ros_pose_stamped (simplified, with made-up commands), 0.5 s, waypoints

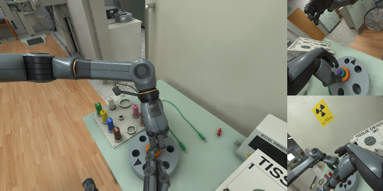R 492 -121 280, 11 95 -29, 99 -9 11, 96, tips 17 -13 122, 29 106 123, 6 107 125, -18 107 121. L 614 -2 126, 3 -3 -100, 8 100 -3, 37, tips 17 -20 124, 26 -74 125, 6 -73 124, -13 -42 61. Base. Camera 489 -230 554, 29 68 -67, 91 -41 -2
right_pose: {position: {x: 0.4918, y: -0.1213, z: 0.2803}, orientation: {x: -0.569, y: -0.565, z: -0.468, w: 0.371}}
right_gripper: {position: 0.0960}
right_thumb: {thumb_x: 0.0168, thumb_y: -0.0127, thumb_z: 0.1219}
right_index: {index_x: 0.0291, index_y: 0.1060, index_z: 0.1235}
right_middle: {middle_x: 0.0056, middle_y: 0.1070, middle_z: 0.1246}
right_ring: {ring_x: -0.0180, ring_y: 0.1068, ring_z: 0.1211}
left_pose: {position: {x: 0.6142, y: -0.0018, z: 0.1263}, orientation: {x: 0.041, y: 0.999, z: -0.016, w: 0.017}}
left_gripper: {position: 0.0371}
left_thumb: {thumb_x: 0.0171, thumb_y: -0.0198, thumb_z: 0.1237}
left_index: {index_x: 0.0260, index_y: -0.0735, index_z: 0.1247}
left_middle: {middle_x: 0.0056, middle_y: -0.0732, middle_z: 0.1243}
left_ring: {ring_x: -0.0134, ring_y: -0.0420, ring_z: 0.0613}
base: {forward: 0.0000, left: 0.0000, turn_left: 0.000}

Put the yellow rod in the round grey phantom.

right_pose: {position: {x: 0.4912, y: -0.1206, z: 0.2805}, orientation: {x: -0.569, y: -0.565, z: -0.468, w: 0.371}}
left_pose: {position: {x: 0.5267, y: 0.1672, z: 0.1377}, orientation: {x: -0.063, y: 0.976, z: 0.020, w: 0.206}}
left_gripper: {position: 0.0469}
left_thumb: {thumb_x: 0.0172, thumb_y: -0.0148, thumb_z: 0.1235}
left_index: {index_x: 0.0260, index_y: -0.0776, index_z: 0.1244}
left_middle: {middle_x: 0.0056, middle_y: -0.0785, middle_z: 0.1245}
left_ring: {ring_x: -0.0134, ring_y: -0.0409, ring_z: 0.0659}
base: {forward: 0.0000, left: 0.0000, turn_left: 0.001}
